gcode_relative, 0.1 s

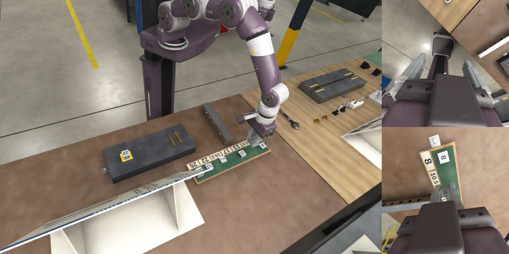R 537 -352 72, 1 0 -100, 82 -58 1, 23. L 351 2 294, 0 0 -100, 0 -100 0, 94. Base. Camera 538 -946 700, -27 61 -74, 86 50 9

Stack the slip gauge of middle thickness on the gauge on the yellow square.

T1 G91 G1 X-12.4 Y-10.1 Z3.1 A0.1 B0.1 C0.0 S0.2
